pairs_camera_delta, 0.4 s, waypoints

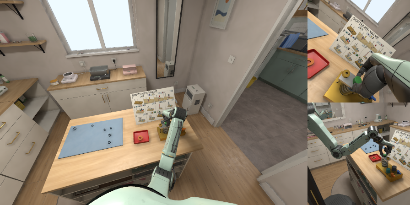R 99 161 867, 1 75 66, -26 -64 73, 10, tips 19 36 148, 21 76 150, 8 54 76, -14 51 68. Camera 860, -1 -75 -67

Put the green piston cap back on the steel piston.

position x=+0 y=+0 z=+0 rotation rx=+0.1 ry=+0.0 rz=+0.0 grip=+2 thumb thumb_x=+0 thumb_y=-1 thumb_z=+0 index index_x=+0 index_y=+1 index_z=+0 middle middle_x=+0 middle_y=+0 middle_z=+0 ring ring_x=+0 ring_y=+0 ring_z=+0
